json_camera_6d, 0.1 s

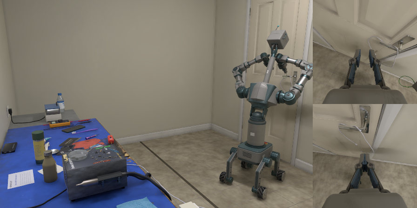R 1364 -341 2644, 59 58 56, 58 16 -80, 0. L 1294 -403 2822, 63 49 60, 70 -1 -72, 24. Base. Camera 588, -1 -98 -22
{"right": {"position": [1.364, -0.341, 2.644], "rotation": [0.555, -0.795, 0.244, 0.584, 0.164, -0.795], "gripper": 0.000}, "left": {"position": [1.294, -0.403, 2.822], "rotation": [0.345, -0.870, 0.352, 0.698, -0.013, -0.716], "gripper": 0.024}, "base": [0.000, 0.000, 0.000]}

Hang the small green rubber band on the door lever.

{"right": {"position": [1.353, -0.357, 2.696], "rotation": [0.539, -0.812, 0.225, 0.584, 0.169, -0.794], "gripper": 0.000}, "left": {"position": [1.273, -0.408, 2.870], "rotation": [0.395, -0.882, 0.257, 0.591, 0.030, -0.806], "gripper": 0.024}, "base": [0.000, 0.000, 0.000]}
